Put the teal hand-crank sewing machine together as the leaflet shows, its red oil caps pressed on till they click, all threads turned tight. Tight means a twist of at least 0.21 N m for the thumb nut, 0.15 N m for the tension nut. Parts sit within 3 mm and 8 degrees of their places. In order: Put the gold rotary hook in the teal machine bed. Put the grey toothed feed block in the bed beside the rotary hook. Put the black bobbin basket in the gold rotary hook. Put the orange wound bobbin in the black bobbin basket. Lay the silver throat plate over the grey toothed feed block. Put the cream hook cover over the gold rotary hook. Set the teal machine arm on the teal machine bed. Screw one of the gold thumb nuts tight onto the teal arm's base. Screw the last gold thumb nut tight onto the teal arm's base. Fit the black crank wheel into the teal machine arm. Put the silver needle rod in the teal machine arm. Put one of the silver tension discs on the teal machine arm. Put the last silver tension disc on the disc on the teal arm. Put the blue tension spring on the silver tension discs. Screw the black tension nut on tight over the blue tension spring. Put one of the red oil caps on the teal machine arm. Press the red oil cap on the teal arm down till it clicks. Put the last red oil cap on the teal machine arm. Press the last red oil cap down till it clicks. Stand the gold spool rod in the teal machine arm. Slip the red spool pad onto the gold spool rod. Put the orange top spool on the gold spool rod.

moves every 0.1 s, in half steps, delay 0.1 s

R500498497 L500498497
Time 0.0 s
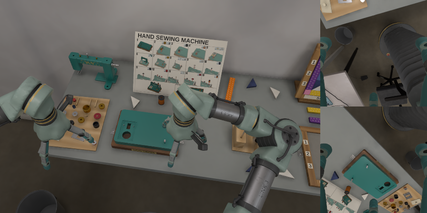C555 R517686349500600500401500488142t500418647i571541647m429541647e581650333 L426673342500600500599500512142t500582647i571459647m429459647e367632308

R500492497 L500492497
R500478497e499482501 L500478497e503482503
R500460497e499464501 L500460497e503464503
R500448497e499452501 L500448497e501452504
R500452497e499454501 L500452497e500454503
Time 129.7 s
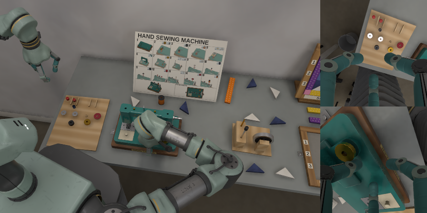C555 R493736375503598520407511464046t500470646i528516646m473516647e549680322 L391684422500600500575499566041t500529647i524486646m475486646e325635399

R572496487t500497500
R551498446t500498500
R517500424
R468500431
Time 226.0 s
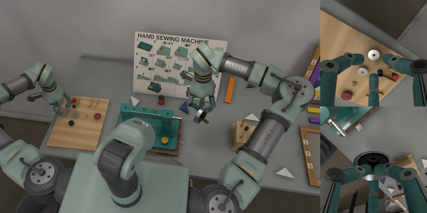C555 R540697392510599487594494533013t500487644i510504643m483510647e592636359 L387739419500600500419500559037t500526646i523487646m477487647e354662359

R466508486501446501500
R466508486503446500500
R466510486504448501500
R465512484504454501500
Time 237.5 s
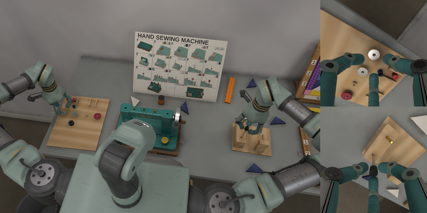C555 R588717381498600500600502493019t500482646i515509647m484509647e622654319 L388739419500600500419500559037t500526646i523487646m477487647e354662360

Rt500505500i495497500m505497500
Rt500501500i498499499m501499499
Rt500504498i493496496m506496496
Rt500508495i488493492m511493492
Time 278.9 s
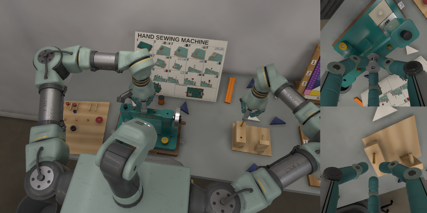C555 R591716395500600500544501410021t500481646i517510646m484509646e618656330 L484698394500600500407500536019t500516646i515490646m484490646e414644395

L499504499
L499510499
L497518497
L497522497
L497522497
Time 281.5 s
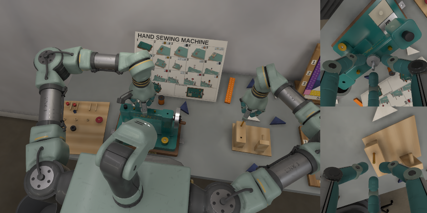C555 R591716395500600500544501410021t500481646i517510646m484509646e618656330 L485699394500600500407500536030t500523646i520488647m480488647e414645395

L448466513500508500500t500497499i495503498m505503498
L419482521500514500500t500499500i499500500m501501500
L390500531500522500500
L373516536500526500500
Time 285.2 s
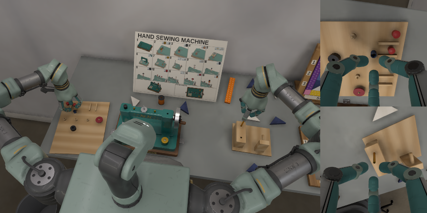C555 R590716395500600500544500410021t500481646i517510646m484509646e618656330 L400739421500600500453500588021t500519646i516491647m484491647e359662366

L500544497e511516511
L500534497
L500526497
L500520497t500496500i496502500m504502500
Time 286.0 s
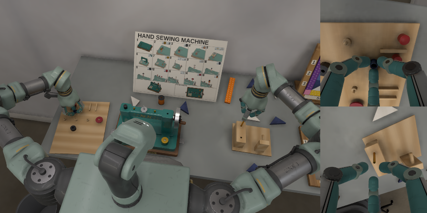C555 R590716395500600500544500410021t500481646i517510646m484509646e618656330 L400749421500600500453500588012t500515646i512493647m488493647e361665368

Lt500501500i499501499
L499500499t500498499i496503498m504502498
Lt500494497i492505495m508504495
Lt500490495i488506493m511506492
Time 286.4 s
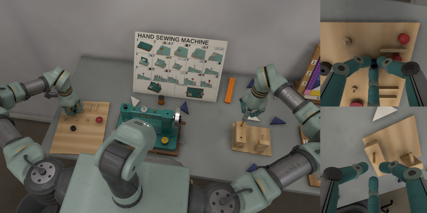C555 R590716395500600501544501410021t500481646i517510646m484509646e618656330 L400749421500600500453500588010t500515647i511494647m490494648e361666368

Li488506493m511506493
Lm510506494
L500496497i490507494
L500490497m509507494
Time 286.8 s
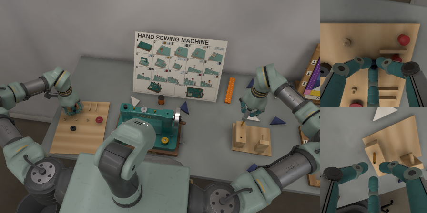C555 R590716395500600500544500410021t500481646i517510646m484509646e618656330 L400749421500600500453500588008t500513646i510494646m491494646e361666368

L501482499
L506470497
L511456494500498500500
L528436489500492500500
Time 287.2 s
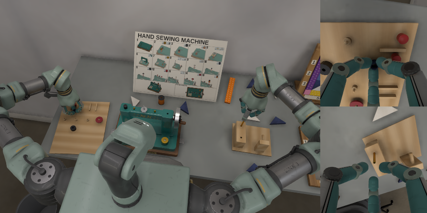C555 R590716395500600500544500410021t500481646i517510646m484509646e618656330 L400747421500600500453500588008t500514646i510494646m491494646e361665367

L548416483500484500500
L572402476500478500500
L591394469500472500500
L603394465500470500500
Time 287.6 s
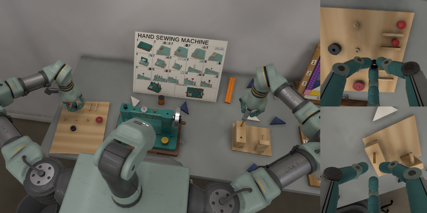C555 R590715395500600500544500410021t500481646i517510646m484509646e618656330 L408734419500600500446500584008t500514646i510494646m491494646e361659369

L612396462500468500500
L616402461500470500500
L619404461500470500500
L622410461499470499500i491508494m509507495e571456554
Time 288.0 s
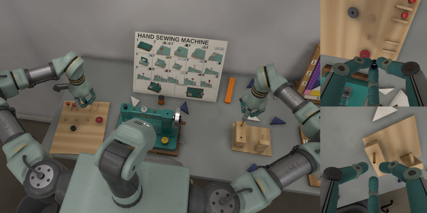C555 R590716395500600500544500410021t500481646i517510646m484509646e618656330 L423720414499600501434499575008t500514646i510494646m491494646e366654373

L625412458499468499500
L627416458499468499500
L629420457500468500500
L629424457500468500500
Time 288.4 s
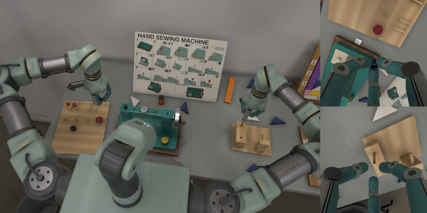C555 R590716395500600500544500410021t500481646i517510646m484509646e618656330 L442707408500600500422500563008t500514646i510495646m490495646e377647381

L630428455500470500500
L633434455499470499500
L633442455499470499500
L626456457499472499500
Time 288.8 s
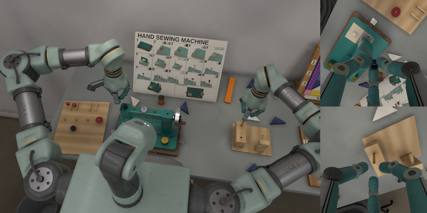C555 R591716395500600500544500410021t500481646i517510646m484509646e618656330 L463695402499600500413499549008t500514646i510495646m490495646e394641389

L612472462500476500500
L584490471501484499500
L554504480
L527508487
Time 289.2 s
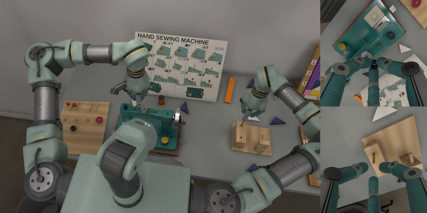C555 R591716395500600500544501410021t500481646i517510646m484509646e618656330 L482690396499600500407499537008t500514646i510495646m490495646e412638394

hold
hold
hold
hold
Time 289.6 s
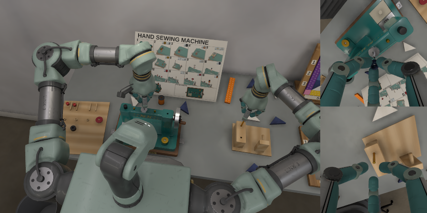C555 R590716395500600500544500410021t500481646i517510646m484509646e618656330 L485691394500600500407500536008t500514646i510495646m490495646e416639395

hold
Lt500491496i491508495m508507495
L496498499
L493498499
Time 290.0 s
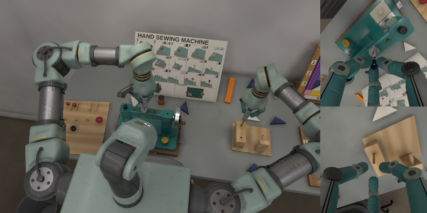C555 R591716395500600501544501410021t500481646i517510646m484509646e618656330 L486691394500600500407500536008t500514646i510495646m490495646e416639395

hold
hold
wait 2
L499506499
L500514497
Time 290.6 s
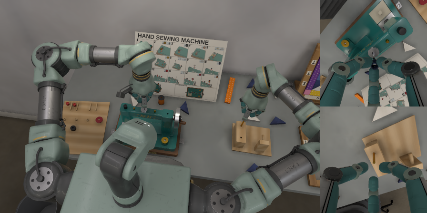C555 R591716395500600500544501410021t500481646i517510646m484509646e618656330 L485692394500600500407500536008t500514646i510495647m490495646e415639395

L500522497
L500522497
L499518499
L497514497
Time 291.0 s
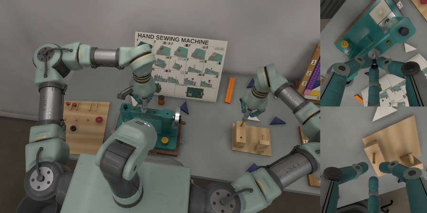C555 R591716395500600500544501410021t500481646i517510646m484509646e618656330 L485694394500600500407500536008t500514646i510495647m490495646e415641395

hold
hold
hold
hold
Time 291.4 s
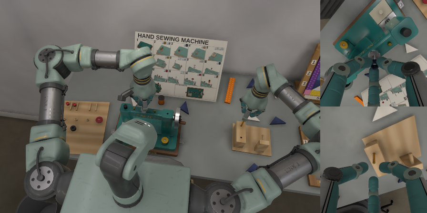C555 R591716395500600500544501410021t500481646i517510646m484509646e618656330 L485696394500600500407500536008t500514646i510495647m490495646e415643395

L497504497
L497512497t500490495i492508494m507506495
L497522497
L499526499
L499524499
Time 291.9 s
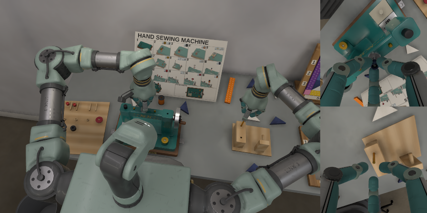C555 R591716395500600500544501410021t500481646i517510646m484509646e618656330 L485699394500600500407500536008t500514646i510495646m490495646e415644395

L499518499t500492496i494506496m506505497
Lt500497499i498502499m502502499
Lt500501500i501500500m499500500
L497500497t500502500i502499500m498499500
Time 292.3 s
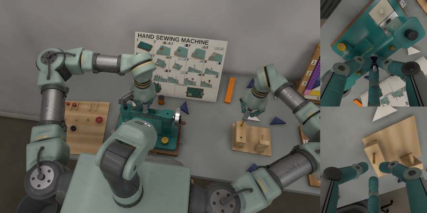C555 R591716395500600500544501410021t500481646i517510646m484509646e618656330 L486702394500600500407500536009t500515647i510495647m490495646e415646396

Lt500503500i503498500m497498500
hold
Lt500502500
Lt500499500i503499501
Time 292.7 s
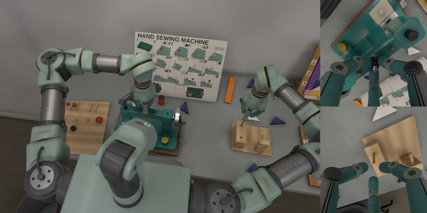C555 R591716395500600500544501410021t500481646i517510646m484509646e618656330 L485702394500600500407500536014t500518647i512494646m487493647e415646396

Lt500499500i503499501
Li503498501
Li504498501
Lm499500500
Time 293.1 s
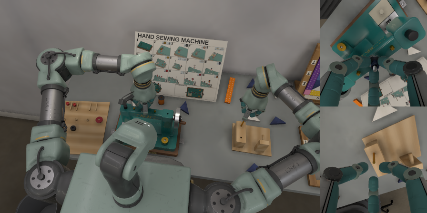C555 R591716395500600500544501410021t500481646i517510646m484509646e618656330 L485702394500600500407500536016t500517647i514493646m486493647e415646396

L497496497m499499500
L497488497i500499500
L497478497t500504500i502498500m496497500
L496460499t500509500i507495500m492495500
